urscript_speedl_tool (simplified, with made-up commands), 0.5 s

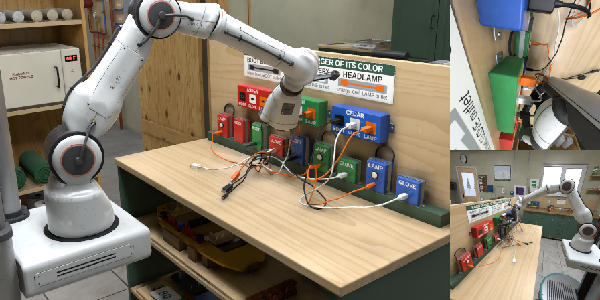R 157 366 1601, -16 11 98, -12 98 -13, 0, tips 20 52 154, 26 78 158, 9 64 89, -14 61 79, -31 59 72. Base. Camera 570, -1 30 95, 100 2 0

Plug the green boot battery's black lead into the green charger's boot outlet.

speedl(in_tool([0.008, -0.001, 0.004, 0.00, 0.01, -0.01]), a=5)
rq_move(255)
set_thumb([0.000, 0.000, 0.000])
set_index([0.000, 0.000, 0.000])
set_middle([0.000, 0.000, 0.000])
set_ring([0.000, 0.000, 0.000])
set_little([0.000, 0.000, 0.000])
set_base([0.000, 0.000, 0.000])
